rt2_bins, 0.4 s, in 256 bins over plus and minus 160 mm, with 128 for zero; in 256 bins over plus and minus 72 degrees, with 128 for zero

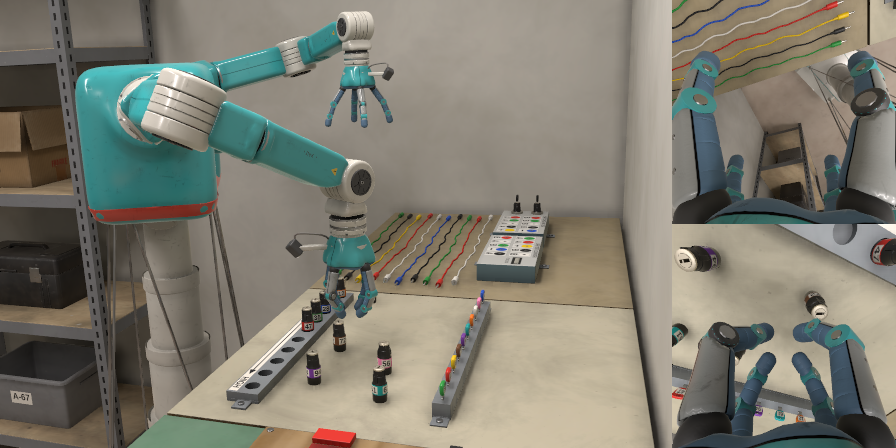R 338 -471 89, -2 0 -100, 76 65 -1, 28, tips 0 -21 122, 20 0 123, 0 20 123, -20 0 122. L 459 108 341, 0 0 -100, 0 -100 0, 126, tips 0 73 123, 73 0 123, 0 -73 123, -73 0 123. Base. Camera 185 -1582 498, 12 97 -23, 99 -13 -5

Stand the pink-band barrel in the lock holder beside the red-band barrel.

0 156 81 121 128 128 145 192 128 128 128 128 128 128 128 128 128 128 128 128 128 128 128 128 128 128 0 128 128 128 128 128 128 128 128 128 128 128 128 128 128 128
